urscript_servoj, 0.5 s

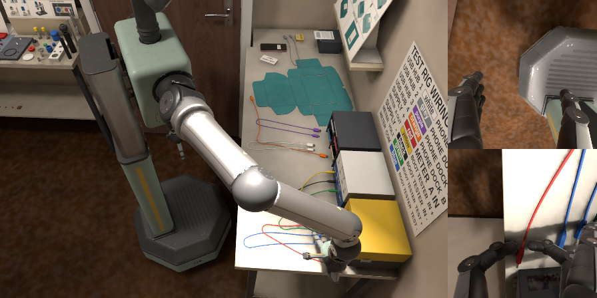R joints -40 102 0 74 -48 25 14, 379 -682 821, 9 10 -99, 29 95 12, 14, tips 0 -16 128, 23 100 131, 0 15 131, -23 103 128. L joints 29 41 -128 90 -3 -41 -150, 97 254 471, 0 0 -100, 0 -100 0, 126, tips 0 76 145, 23 -74 147, 0 -74 147, -23 -74 147. Torso joints 730. Base. Camera -42 -901 1891, 21 58 -79, 93 -36 -2
servoj([-0.7000, 1.7717, 0.0031, 1.2968, -0.8303, 0.4333, 0.2414]) # right
rq_move(227) # right
set_thumb([0.000, -0.016, 0.128]) # right
set_index([0.023, 0.100, 0.131]) # right
set_middle([0.000, 0.015, 0.131]) # right
set_ring([-0.023, 0.103, 0.128]) # right
servoj([0.5138, 0.7168, -2.2326, 1.5727, -0.0525, -0.7204, -2.6236]) # left
rq_move(0) # left
set_thumb([0.000, 0.076, 0.145]) # left
set_index([0.023, -0.074, 0.147]) # left
set_middle([0.000, -0.074, 0.147]) # left
set_ring([-0.023, -0.074, 0.147]) # left
set_torso([0.730])
set_base([0.000, 0.000, 0.0000])

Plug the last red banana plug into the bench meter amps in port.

servoj([-0.7143, 1.7756, 0.0095, 1.2956, -0.8233, 0.4346, 0.2475]) # right
rq_move(253) # right
set_thumb([0.000, -0.011, 0.129]) # right
set_index([0.023, 0.102, 0.129]) # right
set_middle([0.000, 0.007, 0.131]) # right
set_ring([-0.023, 0.103, 0.130]) # right
servoj([0.5142, 0.7171, -2.2321, 1.5739, -0.0539, -0.7209, -2.6231]) # left
set_base([0.000, 0.000, 0.0007])
